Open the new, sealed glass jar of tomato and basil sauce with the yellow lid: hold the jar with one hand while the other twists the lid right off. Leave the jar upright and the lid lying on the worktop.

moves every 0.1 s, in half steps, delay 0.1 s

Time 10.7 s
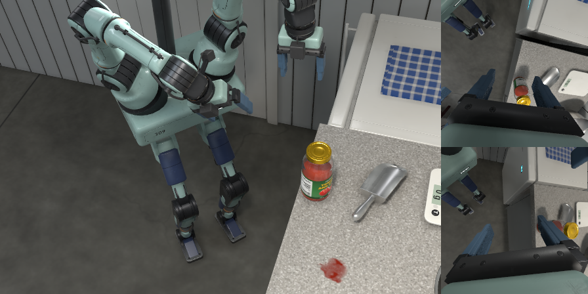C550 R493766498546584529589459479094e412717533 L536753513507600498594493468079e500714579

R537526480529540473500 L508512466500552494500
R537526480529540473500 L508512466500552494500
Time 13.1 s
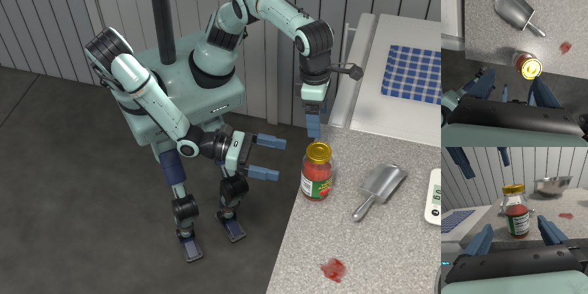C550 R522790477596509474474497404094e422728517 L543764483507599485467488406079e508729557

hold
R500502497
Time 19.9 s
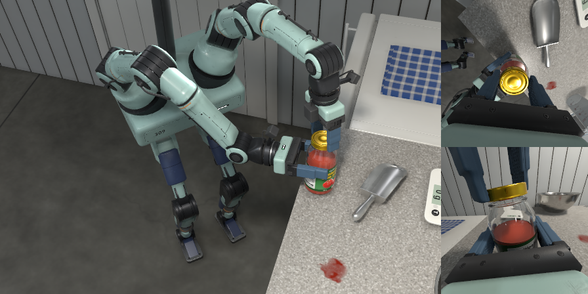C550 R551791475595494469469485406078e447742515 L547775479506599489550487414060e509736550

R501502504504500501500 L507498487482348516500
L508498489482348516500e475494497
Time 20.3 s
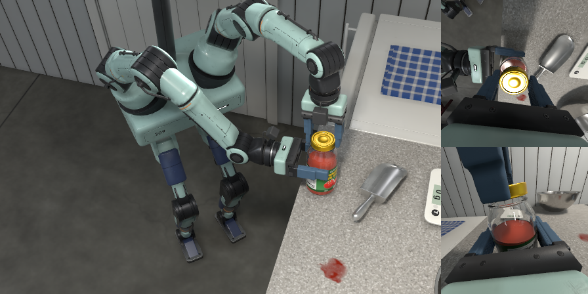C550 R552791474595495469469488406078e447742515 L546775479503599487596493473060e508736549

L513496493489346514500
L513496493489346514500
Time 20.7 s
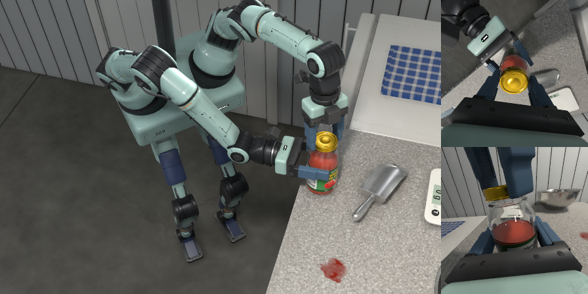C550 R552791474595496469469489406078e447742515 L547775478504599485588504547060e505736548

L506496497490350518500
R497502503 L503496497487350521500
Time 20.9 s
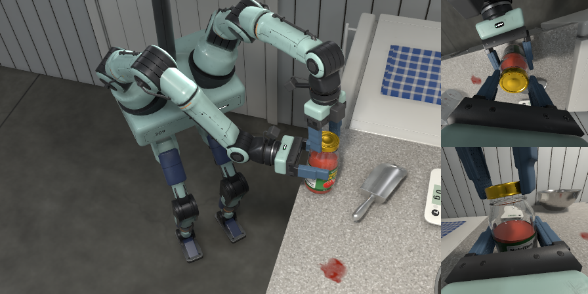C550 R552791475595495469469489406077e447742515 L547775478506599485564508576060e504736548

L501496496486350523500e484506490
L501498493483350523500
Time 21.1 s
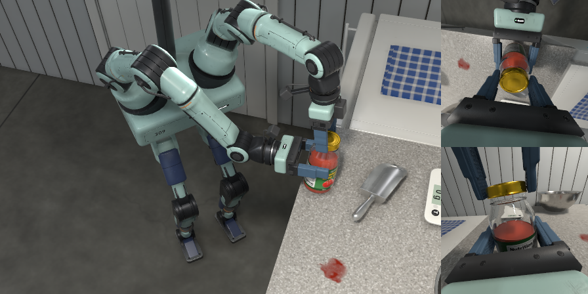C550 R552791475595495470469486406077e447741515 L548775479507599486531511594060e504737547

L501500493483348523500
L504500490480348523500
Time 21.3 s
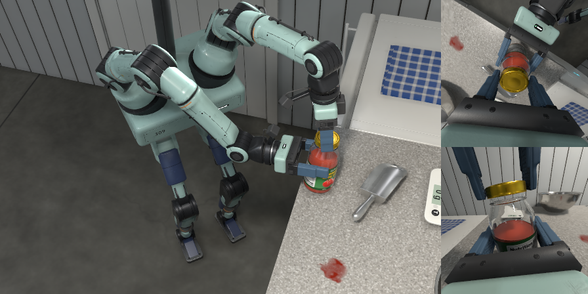C550 R552791476595495470470485406077e447741515 L547774479507599488494513599060e503738546

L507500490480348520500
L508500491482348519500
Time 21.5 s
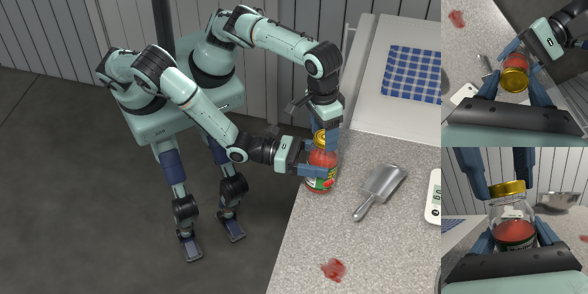C550 R552791475595495470470485406077e447742515 L547774479506599488457513589060e503739545

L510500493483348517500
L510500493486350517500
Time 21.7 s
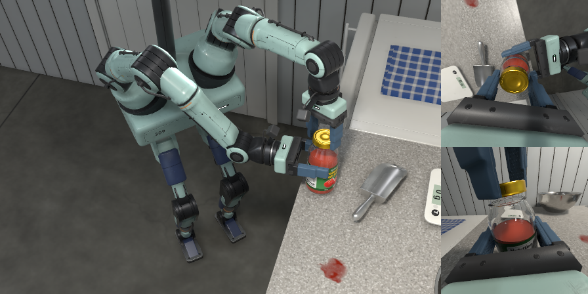C550 R552791475595495470470485406077e447742515 L546774479505599487426512566060e502739545

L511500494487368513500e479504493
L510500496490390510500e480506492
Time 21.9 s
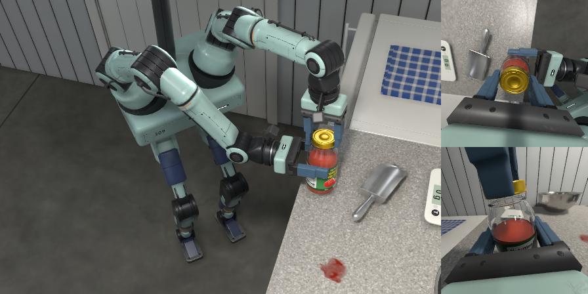C550 R552791475595494470470486406077e447742515 L546774478504599485406509534060e502739544

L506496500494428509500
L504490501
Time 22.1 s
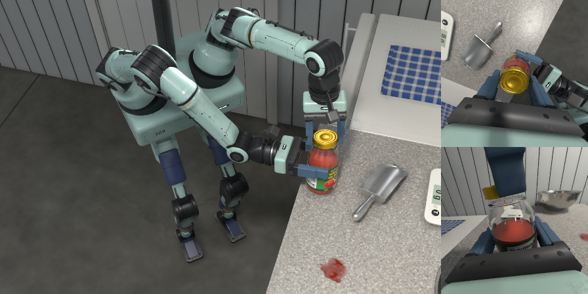C550 R552791475595495469469487406077e447742515 L547774478506599484400507503060e500739544

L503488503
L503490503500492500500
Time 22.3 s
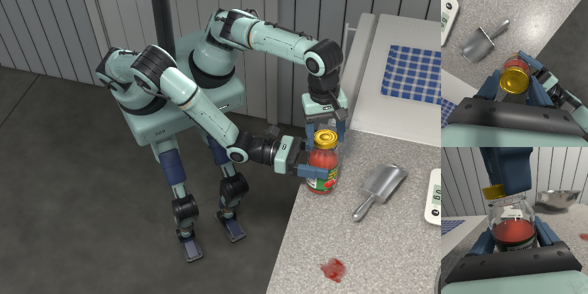C550 R552791475595495469469487406077e447742515 L547773478507598484401505488060e500740544

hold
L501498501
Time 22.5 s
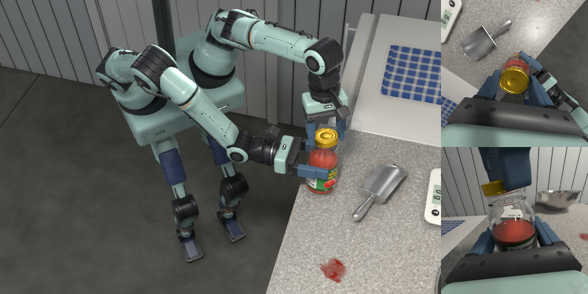C550 R552791475595495469469487406077e447742515 L547772478507598484401504486060e500740544

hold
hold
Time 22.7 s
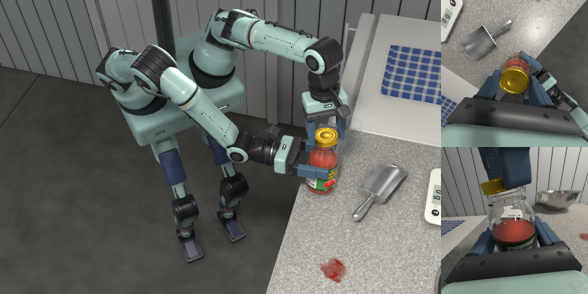C550 R552791475595495469469487406077e447742515 L548772478507598484401504485060e501740544

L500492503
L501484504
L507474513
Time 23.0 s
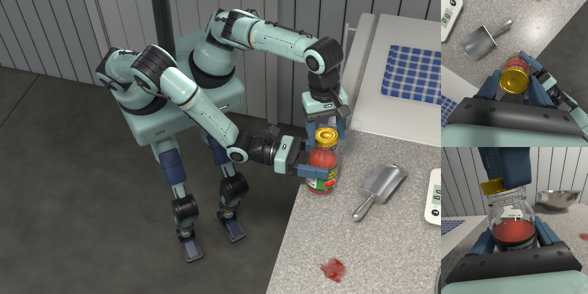C550 R552791475595495469469487406077e447742515 L548772478507598484401505485060e501740544

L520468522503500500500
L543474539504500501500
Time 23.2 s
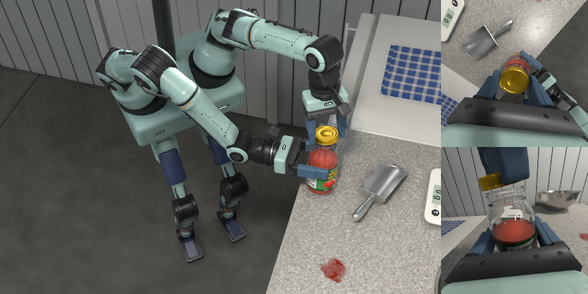C550 R552791475595495469469487406077e447742515 L548770479507598484401505485060e502740544

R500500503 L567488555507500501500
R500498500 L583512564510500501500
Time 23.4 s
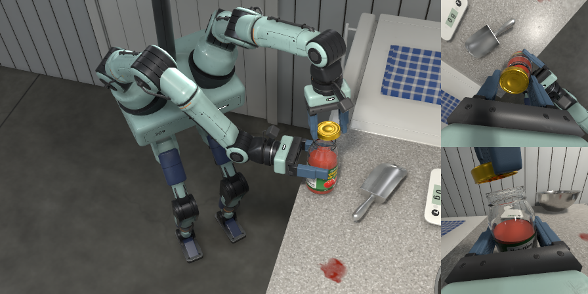C550 R552791475595495469469487406077e447742515 L550768481507599485401505485060e504739545

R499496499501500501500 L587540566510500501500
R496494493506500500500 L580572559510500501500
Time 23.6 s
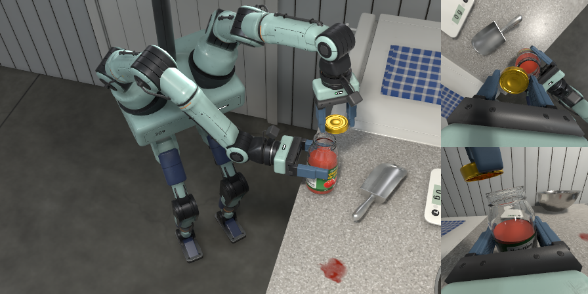C550 R552791475595495469469487406077e447742515 L556768485507599487401505485060e507739546

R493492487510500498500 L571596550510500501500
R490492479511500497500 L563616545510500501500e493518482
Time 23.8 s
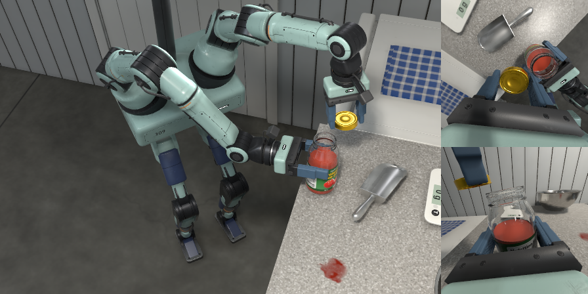C550 R552791475595496469469488406077e446742515 L562772490506599489401505485060e509739547

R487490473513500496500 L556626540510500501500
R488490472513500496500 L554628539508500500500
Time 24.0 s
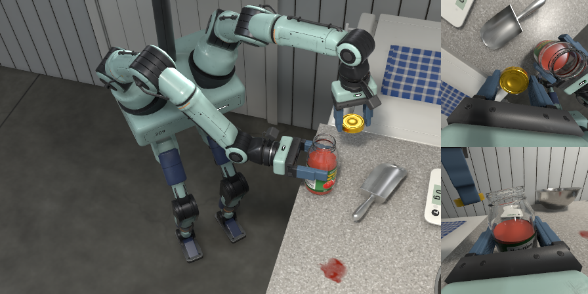C550 R551791474595497469469491405077e445741515 L567780493506600492401504485060e509740546

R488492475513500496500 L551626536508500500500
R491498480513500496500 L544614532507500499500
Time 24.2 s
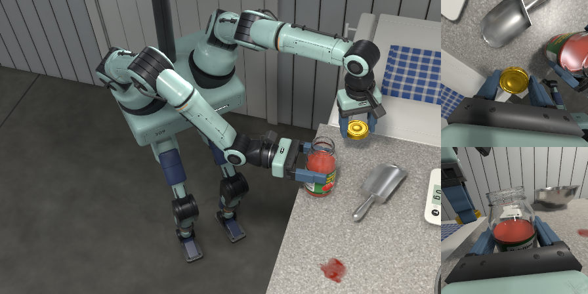C550 R550790471595497469469495405077e444742514 L571789496505600494401504485060e509742544

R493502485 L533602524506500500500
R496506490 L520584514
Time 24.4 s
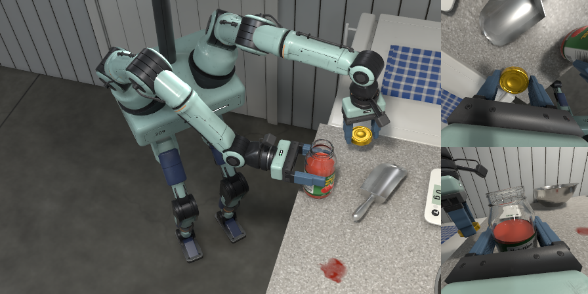C550 R549790470595497469469498405077e444742513 L575798499505600496401504485060e509745542

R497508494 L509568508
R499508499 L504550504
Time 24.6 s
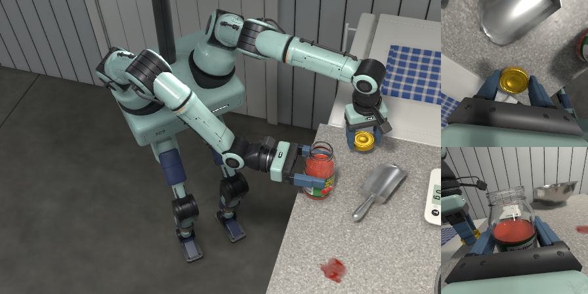C550 R549791469595497469469500405077e443742512 L577805500505600498401505485060e510747541

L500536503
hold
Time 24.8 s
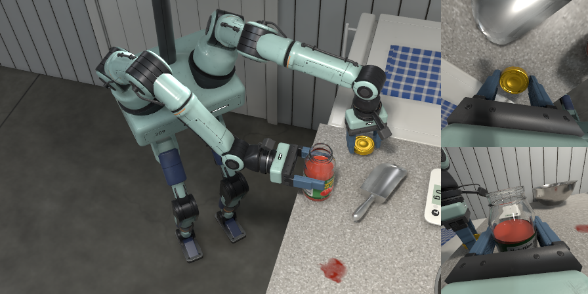C550 R549792468595497469469501405077e443743512 L577810500505600498401505485060e510748540

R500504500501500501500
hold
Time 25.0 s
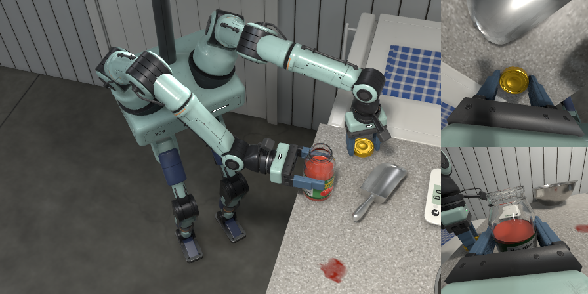C550 R549792468595496469469501405077e444743512 L577812501505600498401505485060e510748540

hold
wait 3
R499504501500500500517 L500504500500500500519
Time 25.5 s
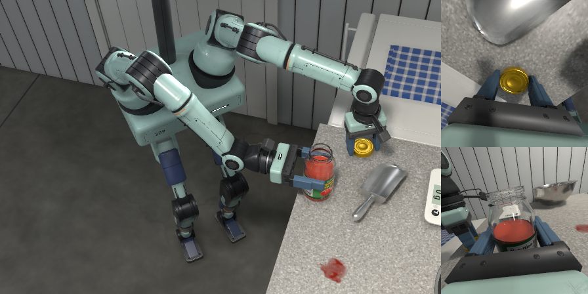C550 R549792468595497469469501405077e444743512 L577812501505600498401505486060e510748540

hold
hold
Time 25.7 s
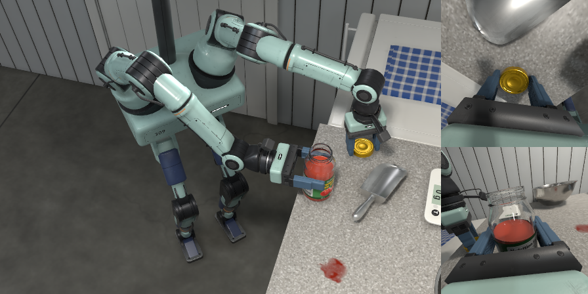C550 R549792469595497469469501405091e444743512 L577812501505600498401505486074e510748540

hold
R492498503 L500494500
R476498507 L500482500
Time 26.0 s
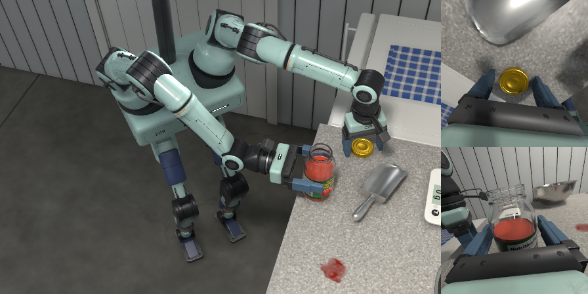C550 R549792469595497469469501405094e444743512 L577812501505600498401505486079e510749540

R453494516 L500458500
R427490523 L500432500e504486510
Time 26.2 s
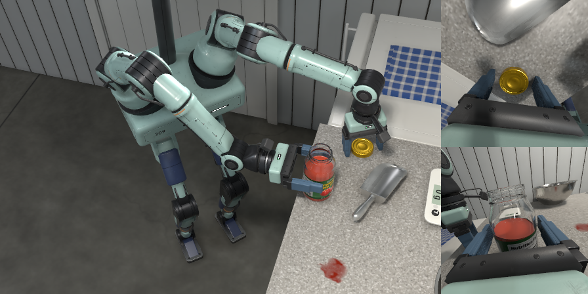C550 R548792469595497469469501405094e443743512 L577812501505600498401505486079e510748540

R406486531 L500410500
R393484535 L500394500
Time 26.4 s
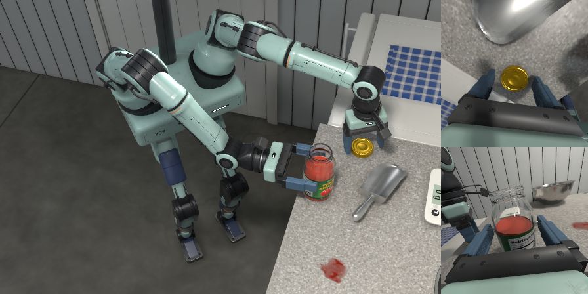C550 R544792470595497469469501405094e440740512 L577808501505600498401505485079e510747541

R397484533 L500394500
R413484529 L500404500
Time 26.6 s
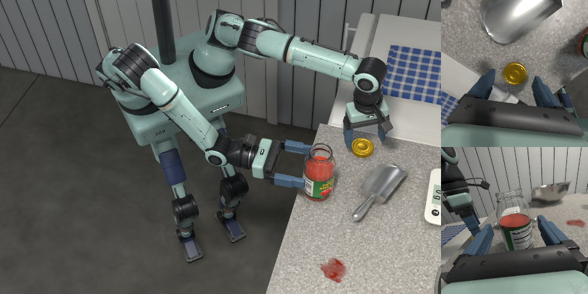C550 R536791473595497469469501405094e435737513 L577801501505600498401505486079e511746542

R438488523 L501430501
R462494513 L501456501
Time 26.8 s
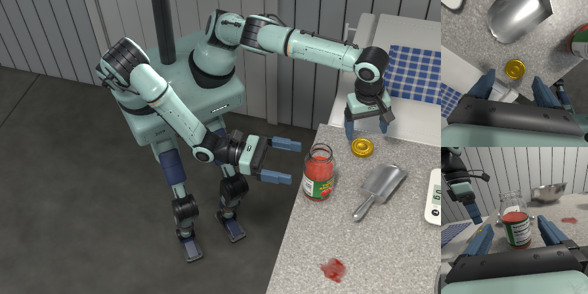C550 R528789475595497469469501405094e430733514 L577793501505600498401505486079e513744544

L500480500
hold
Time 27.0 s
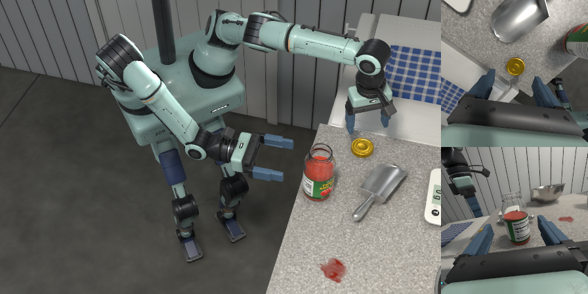C550 R525789477595497469469501405094e427731515 L577788501505600498401505486079e514744545

R499500501
hold
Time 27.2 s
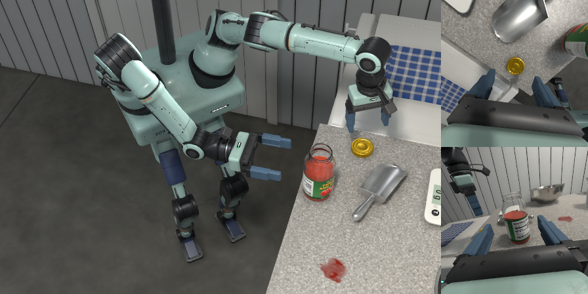C550 R524788477595497469469501405094e427731515 L577788501505600498401505485079e515744545

hold
hold
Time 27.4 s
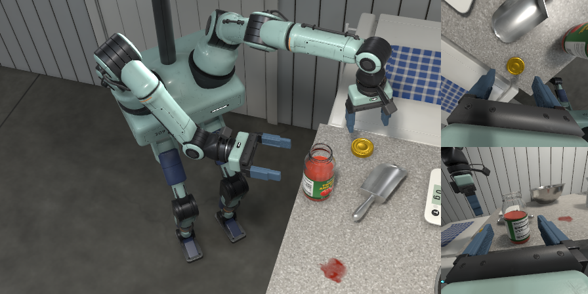C550 R524788477595497469469501405094e427731515 L577788501505600498401505485079e515744545

hold
hold
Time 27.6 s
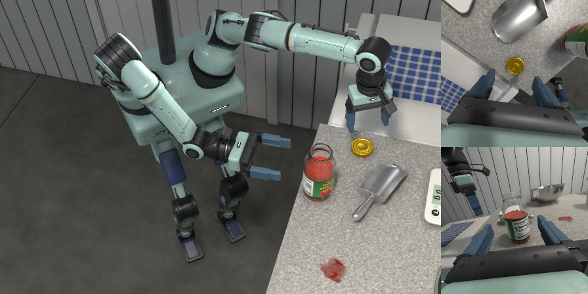C550 R524788477595497469469501405094e427731515 L577788501505600498401505485079e515744545

hold
hold
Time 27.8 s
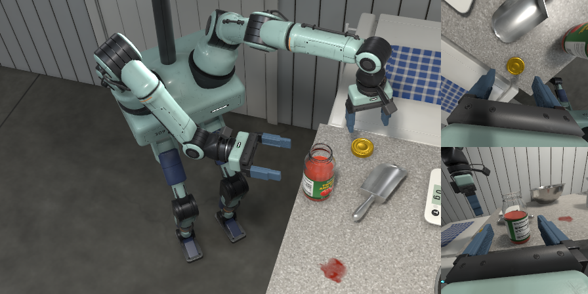C550 R524788477595497469469501405094e427731515 L577788501505600498401505485079e515744545

hold
hold
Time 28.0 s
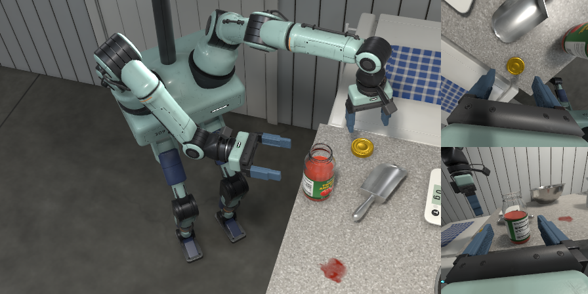C550 R524788477595497469469501405094e427731515 L577788501505600498401505485079e515744545

done
